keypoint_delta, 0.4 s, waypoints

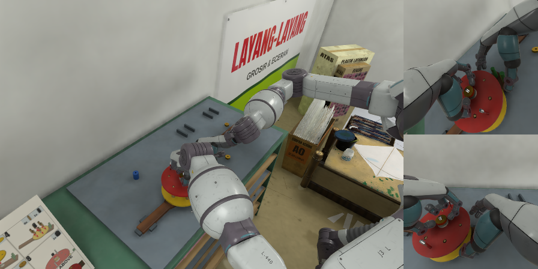R 37 762 738, -35 83 -44, -73 6 69, 100, tips 22 -2 153, 33 118 155, 9 118 154. L -22 750 666, 0 100 0, 53 0 -85, 12, tips 10 -35 134, 41 -79 135, 9 -56 86. Base. Camera 1677, 4 63 78, 100 -7 0

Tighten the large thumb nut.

R500500500504499497497500503t500500500i500500500m500500500 L500500500503499496498499503t515501499i486498500m500500499 B500500500
